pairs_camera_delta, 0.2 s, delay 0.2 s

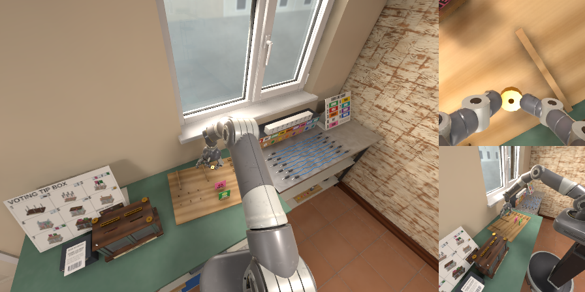R -44 132 1126, 0 71 70, -95 -21 21, 19, tips 0 -23 175, 30 95 176, 0 19 176, -30 95 176. Base. Camera 963, 0 -71 -70

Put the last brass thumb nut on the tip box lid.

position x=-66 y=+21 z=-79 rotation rx=-0.6 ry=-4.6 rz=-5.0 grip=-15 thumb thumb_x=+0 thumb_y=+21 thumb_z=-9 index index_x=+0 index_y=+0 index_z=+0 middle middle_x=+0 middle_y=-30 middle_z=-14 ring ring_x=+0 ring_y=+0 ring_z=+0 | base forward=+0 left=+0 turn_left=+0.0
